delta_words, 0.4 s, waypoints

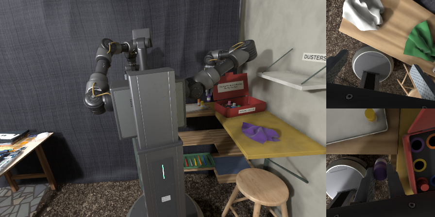R 322 386 1251, -4 99 13, 97 1 22, 21. L -250 253 1335, 0 100 0, 97 0 25, 110. Base. Camera 548, -3 36 93, 100 8 0

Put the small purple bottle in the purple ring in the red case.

R right 93 down 9 away 34 tipaway 0 close 10 L left 1 away 1 B500500500
